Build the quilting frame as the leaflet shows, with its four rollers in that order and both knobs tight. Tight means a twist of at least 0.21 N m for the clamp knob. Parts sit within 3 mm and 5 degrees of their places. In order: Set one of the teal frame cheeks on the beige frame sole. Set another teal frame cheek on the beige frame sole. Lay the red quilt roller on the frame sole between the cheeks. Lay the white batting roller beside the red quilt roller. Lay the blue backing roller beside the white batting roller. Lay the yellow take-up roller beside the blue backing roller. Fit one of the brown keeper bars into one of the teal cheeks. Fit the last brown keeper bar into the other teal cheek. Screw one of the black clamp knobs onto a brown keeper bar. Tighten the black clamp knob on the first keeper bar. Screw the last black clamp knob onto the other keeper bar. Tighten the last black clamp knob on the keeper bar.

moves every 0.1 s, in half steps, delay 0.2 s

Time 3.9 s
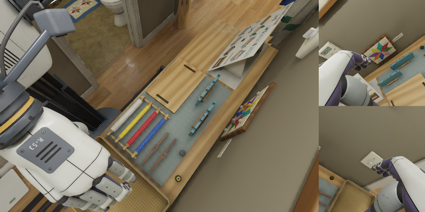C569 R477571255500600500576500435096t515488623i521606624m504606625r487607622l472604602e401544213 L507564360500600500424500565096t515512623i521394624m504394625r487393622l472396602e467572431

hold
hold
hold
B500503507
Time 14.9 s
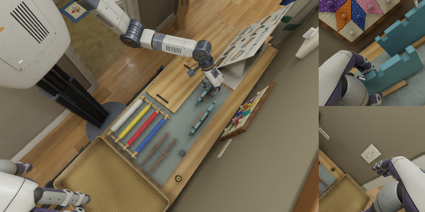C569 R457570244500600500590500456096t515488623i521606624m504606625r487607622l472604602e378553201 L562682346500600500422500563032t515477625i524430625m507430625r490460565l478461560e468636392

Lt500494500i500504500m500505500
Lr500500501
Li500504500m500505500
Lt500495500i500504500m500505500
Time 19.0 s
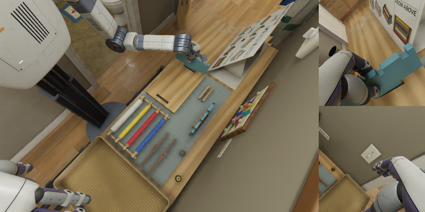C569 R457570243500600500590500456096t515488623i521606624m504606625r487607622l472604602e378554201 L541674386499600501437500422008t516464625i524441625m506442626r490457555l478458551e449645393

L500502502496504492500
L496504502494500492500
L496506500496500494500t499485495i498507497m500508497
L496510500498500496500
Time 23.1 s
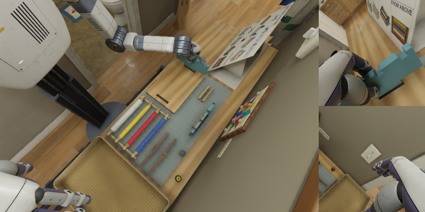C569 R457571243500600500590500456096t515488623i521606624m504606625r487607622l472604602e378554201 L541675386500600503434503425008t515464625i523442625m506442626r490457555l478458551e447645394

L498508502
L500508498
L502506498
L500506500
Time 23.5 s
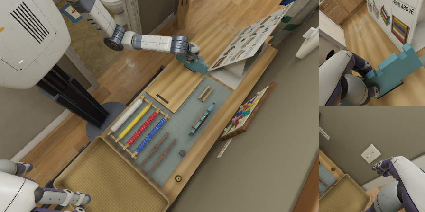C569 R457570244500600500590500456096t515488623i521606624m504606625r487607622l472604602e378554201 L541677386503600501434503425008t515464625i523442625m506442626r490457555l478458551e446645396

L502502504
hold
L502500504
L500502502
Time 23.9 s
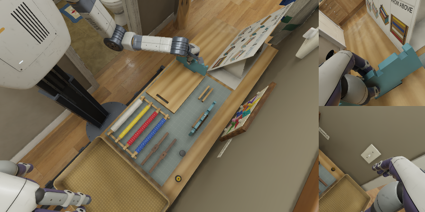C569 R457570243500600500590500456096t515488623i521606624m504606625r487607622l472604602e378554201 L541678386503600501434503425008t515464625i523442625m506442626r490457555l478458551e446646396

L496502502502500502500
L494502500504500504500
L498504498506500506500
L504506496506500506500
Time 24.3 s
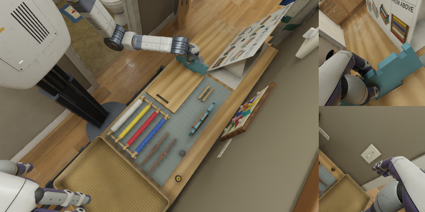C569 R457570243500600500590500456096t515488623i521606624m504606625r487607622l472604602e378554201 L541678387502600501434503425008t515464625i523442625m506442626r490457555l478458551e446645396

L506508494504500506500
L504510496
L502510498
L500510500
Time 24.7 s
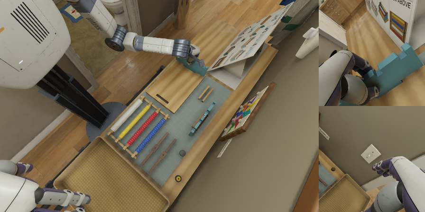C569 R457570243500600500590500456096t515488623i521606624m504606625r487607622l472604602e378554201 L541680386498600505434503425008t515464625i523442625m506442626r490457555l478458551e448645395

L500510500
L500508500
hold
L500502500
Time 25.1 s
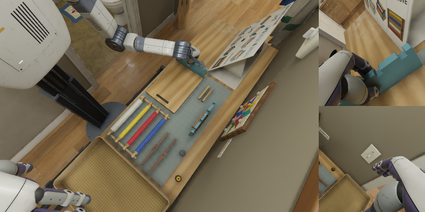C569 R457570243500600500590500456096t515488623i521606624m504606625r487607622l472604602e378554201 L541682386498600505434503425007t515464625i523442625m506442626r490457555l478458551e448645395

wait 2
Lt500493498i500503499m500504498
Lt500499500i500500501m500501500
Lt500502500i500498500m500498500
Lt500504500i500496500m500496500
Lt500511499i500489499m500489499r500501502l500501501
L500502500t500512499i500489500m500488499r500502506l500500503
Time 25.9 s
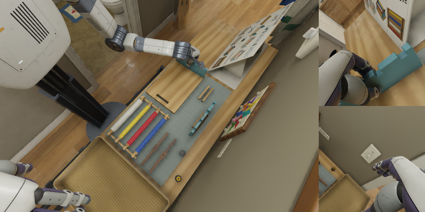C569 R457570243500600500590500456096t515488623i521606624m504606625r487607622l472604602e378554201 L541682386498600505434503425011t515466625i523440625m507441626r490457555l478458551e448645395

Lt500508499i500494500m500492499r500501505l500501504
Lt500503500r500501504l501503504
Lr500501508l501502505
Lm500501500
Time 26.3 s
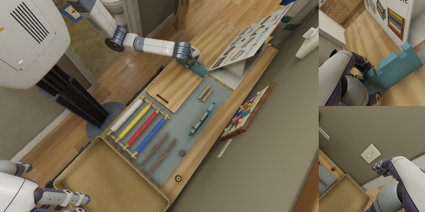C569 R457570243500600500590500456096t515488623i521606624m504606625r487607622l472604602e378554201 L541682386498600505434503425033t514477624i523430625m507429625r490459560l478460555e448645395

L502492498r500500508
L502470498l501500501e508496508
L504438494500502500500
L504410488500506500500r500500499
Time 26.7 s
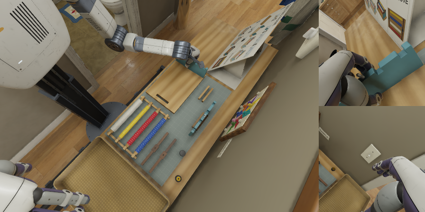C569 R457570243500600500590500456096t515488623i521606624m504606625r487607622l472604602e378554201 L541681386498600505434503425033t514477624i523430625m507430625r490460568l478461559e448645395

L504398468498520500500
L505396444498538500500r500500498
L507416420498554500500r500500498
L511452402498560500500
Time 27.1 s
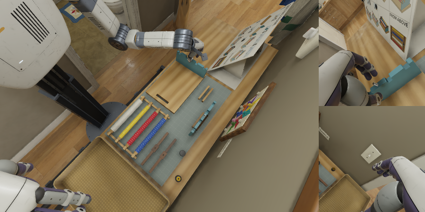C569 R457570244500600500590500456096t515488623i521606624m504606625r487607622l472604602e378553201 L542663382499600505428503431032t514477624i523430625m507430625r490460568l479461559e452644395

L512486392498562502500e522492494
L512508390498562502500
L512516394496562500500
L510522396496562500500
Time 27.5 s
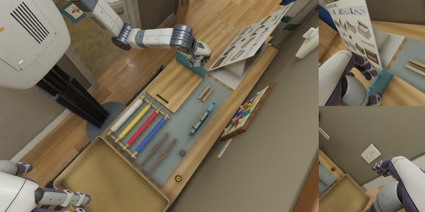C569 R457570243500600500590500456096t515488623i521606624m504606625r487607622l472604602e378554201 L544654362500600504406502466032t514477624i523430625m507430625r490460567l479461559e457642394

L510520396496562500500
L510522396496562502500
L514522394496562502500
L514524390496560502500
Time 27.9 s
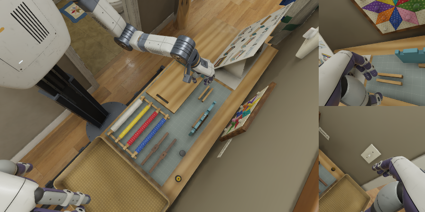C569 R457570243500600500590500456096t515488623i521606624m504606625r487607622l472604602e378554201 L546659338501600502401500515032t514477624i523430625m507430625r490460567l479461559e462639391

L512524388496558500500
L510522394496552500500
L511520414498540500500
L509518436498526500500e528478472
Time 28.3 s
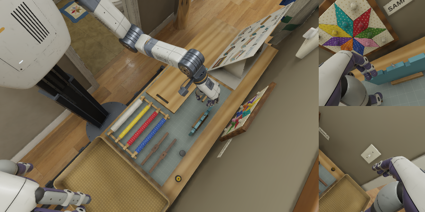C569 R457570243500600500590500456096t515488623i521606624m504606625r487607622l472604602e378554201 L548663318500600501413500549032t514477624i523430625m507430625r490460567l479461559e468636385

L505514462498514500500e520484488
L502508486e510492500
L500504498
hold
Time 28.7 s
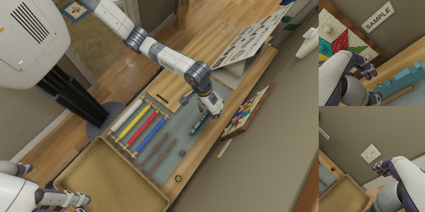C569 R457570243500600500590500456096t515488623i521606624m504606625r487607622l472604602e378553201 L550666306500600501422500563032t514477624i523430625m507430625r490460567l479461559e474631379

hold
L500522498
L500544498
L500564500500500502500
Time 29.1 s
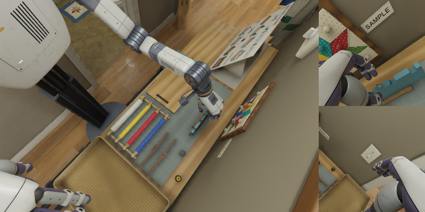C569 R457570243500600500590500456096t515488623i521606624m504606625r487607622l472604602e378553201 L550666306500600500422500563032t514477624i523430625m507430625r490460567l479461559e474631380

L500568502e502500510
L500562502e506498512
L502546502
L500524498
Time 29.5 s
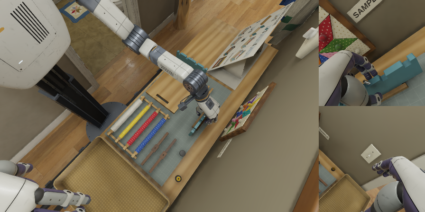C569 R457570243500600500590500456096t515488623i521606624m504606625r487607622l472604602e378554201 L550680306499600500422499563032t514477624i523430625m507430625r490460567l479461559e474632381

hold
hold
L496508498
hold
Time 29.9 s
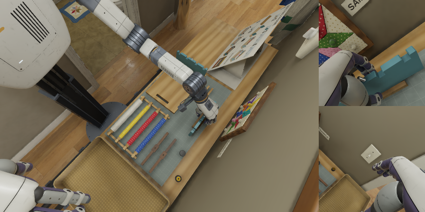C569 R457570244500600500590500456096t515488623i521606624m504606625r487607622l472604602e378554201 L550682306500600500422500563032t514477624i523430625m507430625r490460565l479461559e474632380

Lr500499501
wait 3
Lt501495500i500504500m500504500
Lr500500501
Li500504500m500504500
Lt500496500i500504500m500504500
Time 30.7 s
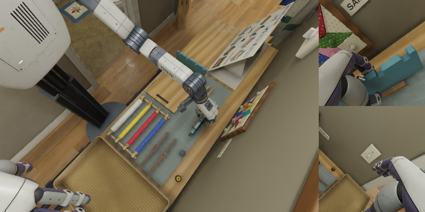C569 R457570243500600500590500456096t515488623i521606624m504606625r487607622l472604602e378554201 L550683306500600500422500563026t515474624i523433625m507433625r490460565l479461559e474632380

Li500504500m500504500
Lt500496500i500504500m500504500
Lt500496500i500504500m500504500
Lt500496500i500504500m500504500
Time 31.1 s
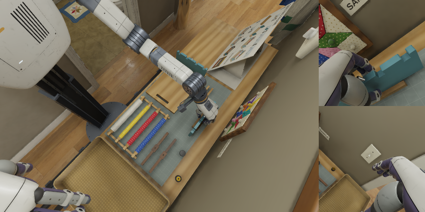C569 R457570243500600500590500456096t515488623i521606624m504606625r487607622l472604602e378554201 L550683306500600500422500563018t515470624i523437625m507437625r490460565l479461559e474632380

Lt500496500i500504500m500505500
Lt500496500i500504500m500505500
Lt500499500i500501500m500501500
Lt500494498i500502499m499502498r500500499
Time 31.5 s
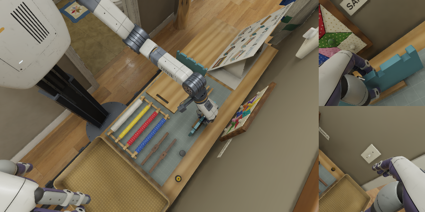C569 R457570243500600500590500456096t515488623i521606624m504606625r487607622l472604602e378554201 L550683306500600500422500563010t515466624i524441625m507441625r490460565l479461559e474632380

Lt501489496i499505498m499505497r500500497l500500498
Lt501486495i499506498m499506497
L498496500t501487496i499506498r500500497l501500497
L494476502t501487496i499506498m500506498r500500497
L484458508500506500500t501490497i499505498m500505498l501499498
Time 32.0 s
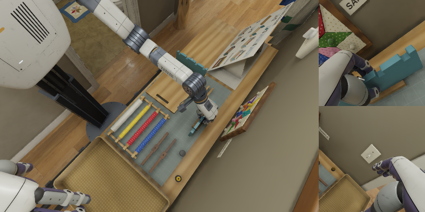C569 R457570243500600500590500456096t515488623i521606624m504606625r487607622l472604602e378554201 L550683306499600500422500563008t515465624i524442625m506442625r490460562l479461557e474632380

L462456525500526500500t501491497r500500497l500500498
L443468539500546500500m500504498l500500498
L435482543498558500500t500490497r500499497l500500498
L435488541498562500500t500488496m500505498l500499498
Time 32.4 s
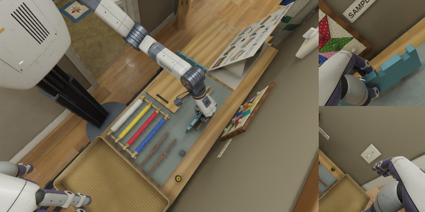C569 R457571243500600500590500456096t515488623i521606624m504606625r487607622l472604602e378554201 L545676309500600500430500571008t516465624i524442625m506443625r490460560l479461554e473633385

L439494539500564500500t501486496i499506498
L443496537500564502500r500499499l500499499
L444496535500562502500m499506498r500499499l500499499
L442496535498562502500i499507498
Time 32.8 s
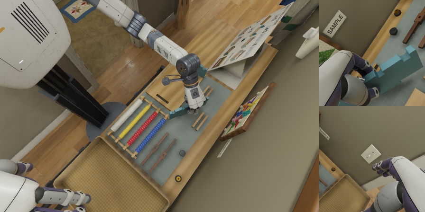C569 R457570244500600500590500456096t515488623i521606624m504606625r487607622l472604602e378554201 L532674318501600500466500594008t515465624i524442625m506442625r490459557l479460552e472632401

L443498537498562502500r499499499l500499499
L443498537500564502500
L443498537500564500500
L441496537500564500500
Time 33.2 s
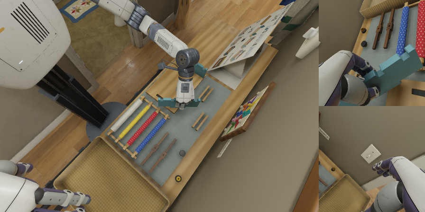C569 R457570243500600500590500456096t515488623i521606624m504606625r487607622l472604602e378554201 L520674325500600500508500600008t515465624i524442625m506442625r490458556l478458551e473629410

L437498541500562502500
L439500539500556502500
L450502531500542502500
L464504523500526502500
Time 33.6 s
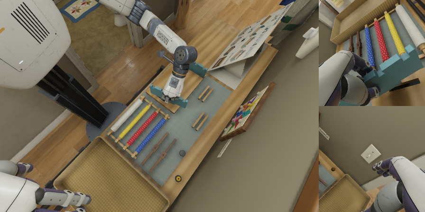C569 R457570243500600500590500456096t515488623i521606624m504606625r487607622l472604602e378554201 L508674333500600500550500587008t515465624i524442625m506442625r490457556l478458551e474626415

L482502510500512502500
hold
hold
hold
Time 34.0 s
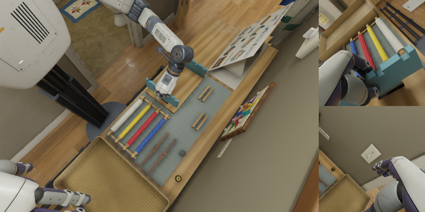C569 R457570243500600500590500456096t515488623i521606624m504606625r487607622l472604602e378554201 L502674336499600500563501578008t515465624i524442625m506442625r490457556l478458551e473625418

L502502502502500502500
L504506502504502504500
L506510502504502504500
L506510498504502504500
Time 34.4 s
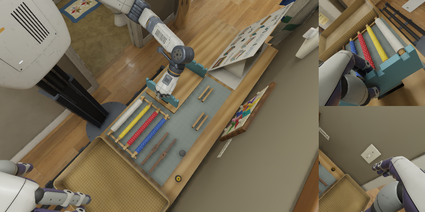C569 R457570243500600500590500456096t515488623i521606624m504606625r487607622l472604602e378554201 L502675337498600501563500577008t515465624i524442625m506442625r490457556l478458551e474625417

L504510498504500504500
L502510500
L502508502
L500506500
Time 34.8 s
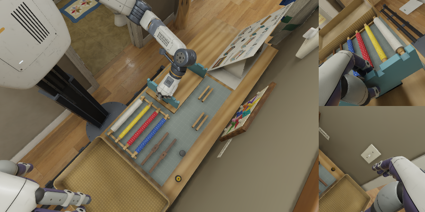C569 R457570243500600500590500456096t515488623i521606624m504606625r487607622l472604602e378554201 L503677336495600503564500577008t515465624i524442625m506442625r490457556l478458551e474625415

L498504498
L498504498
L498502498
L498502496
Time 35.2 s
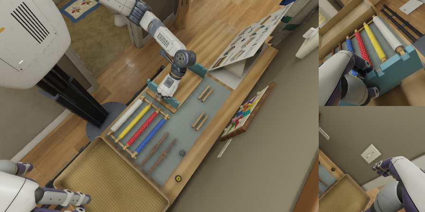C569 R457570243500600500590500456096t515488623i521606624m504606625r487607622l472604602e378554201 L503678336495600503564500577008t515465624i524442625m506442625r490457556l478458551e474626415

hold
L504502498
L506502500498500498500
L502504502496500494500
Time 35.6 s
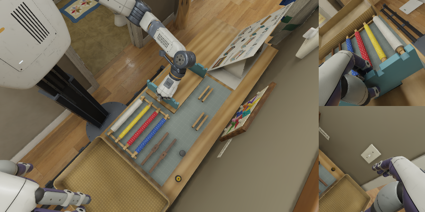C569 R457570243500600500590500456096t515488623i521606624m504606625r487607622l472604602e378554201 L503679336496600503564500577008t515465624i524442625m506442625r490457556l478458551e474626414

L496504504494500492500
L494506504
L496508504496500496500
L498510502498500498500
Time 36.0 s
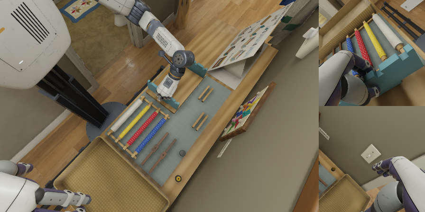C569 R457570243500600500590500456096t515488623i521606624m504606625r487607622l472604602e378554201 L503680336499600501564500577008t515465624i524442625m506442626r490457556l478458551e473626416

L500512502t500487495m500507496
L500512500
L500510500
hold
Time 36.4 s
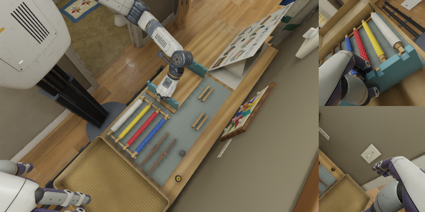C569 R457570243500600500590500456096t515488623i521606624m504606625r487607622l472604602e378554201 L502682337500600500564500577008t515465624i524442625m506442625r490457556l478458551e472627417

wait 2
Lt501488497m500505498
Lt500495499i499503499m500502499
Lt500501500i500499500m500499500
Lt500502500i500497500m500497500
Lt500504500i500495500m500496500
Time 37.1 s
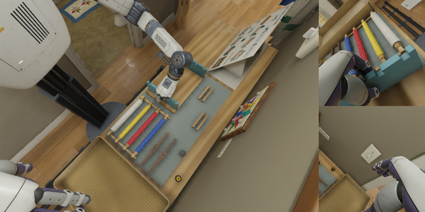C569 R457570243500600500590500456096t515488623i521606624m504606625r487607622l472604602e378554201 L502682337500600500564500577009t515466624i524442625m506442625r490457556l478458551e472627417

Lt500511500i500488500m500489500r500502502l500501501
Lt500509500i500490500r500502507l500500503
Lr500500506l501501504
Lr500501505l501503504
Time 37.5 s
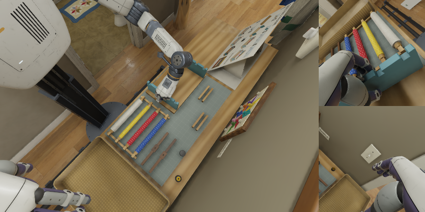C569 R457570243500600500590500456096t515488623i521606624m504606625r487607622l472604602e378554201 L502683337500600499564500577028t515475624i524431625m506432625r490459558l478459552e472627417

Lr501500504l501502505
Lr501500505
L500490500r500500506
L500468500r500500507l500500502
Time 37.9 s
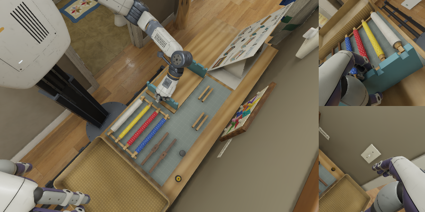C569 R457570244500600500590500456096t515488623i521606624m504606625r487607622l472604602e378554201 L502682337501600499564500577032t515476624i524430625m506430625r490460562l478461557e472627417

L502438498502494502500r500500506
L502414498500486502500r499500500
L494410490500470500500r500500497
L484424480500454500500r500500498
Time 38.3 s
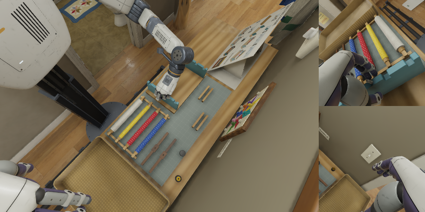C569 R457571243500600500590500456096t515488623i521606624m504606625r487607622l472604602e378554201 L503674336500600500562500579032t515477624i524430625m506430625r490460570l478461560e473625418

L473460464502444500500r500500498
L469498450502440500500r500500499
L465526442500440500500
L465532442498440500500e446548477
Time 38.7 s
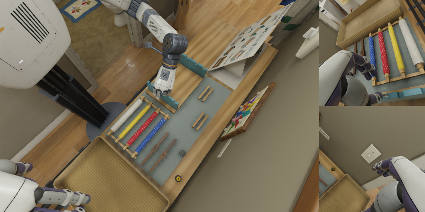C569 R457570244500600500590500456096t515488623i521606624m504606625r487607622l472604602e378554201 L499661332500600500534499594032t515477624i524430625m506430625r490460566l478461560e471624423

L465532446498442500500
L465532446500440500500
L463536447500440500500
L463536445500440500500
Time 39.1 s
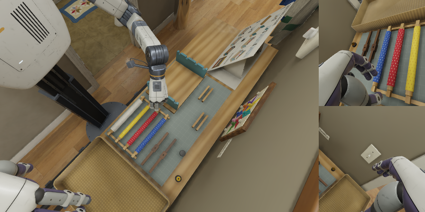C569 R457570243500600500590500456096t515488623i521606624m504606625r487607622l472604602e378553201 L492667320500600500493500600032t515477624i524430625m506430625r490460566l478461560e462633419

L465536444500440498500
L463536443502440498500
L461538441502442500500
L461538441502446500500e431524423
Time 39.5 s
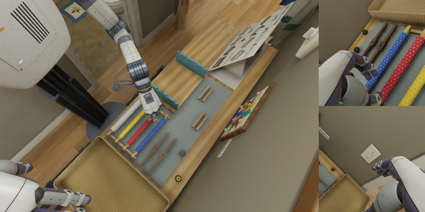C569 R457570243500600500590500456096t515488623i521606624m504606625r487607622l472604602e378553201 L485674309500600500452500588032t515477624i524430625m506430625r490460566l478461560e447643407

L465534450502458498500e467512446
L475530462500470498500e494504468
L488520478500484498500e504500484
L496510492500494500500
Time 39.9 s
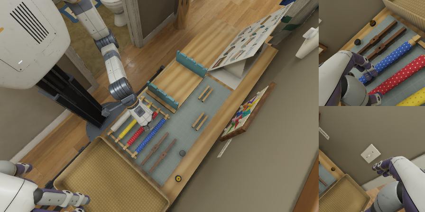C569 R457571243500600500590500456096t515488623i521606624m504606625r487607622l472604602e378554201 L478682298500600500424500565032t515477624i524430625m506430625r490460566l478461560e434648392

hold
hold
hold
L498520500e512498510
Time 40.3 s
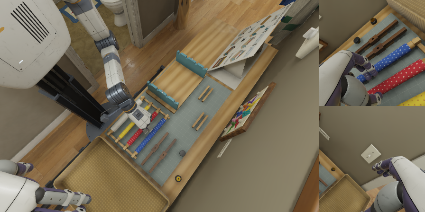C569 R457570244500600500590500456096t515488623i521606624m504606625r487607622l472604602e378553201 L477683297500600500423500563032t515477624i524430625m506430625r490460566l478461560e434648391

L498540502e522496516
L500548502e516498514
L500540502e504500508
L500524500e498500502
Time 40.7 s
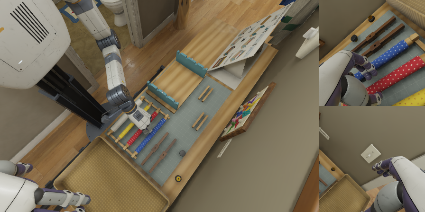C569 R457570243500600500590500456096t515488623i521606624m504606625r487607622l472604602e378553201 L477688297500600500423500563032t515477624i524430625m506430625r490460566l478461560e437648392

Le498500502
hold
hold
hold
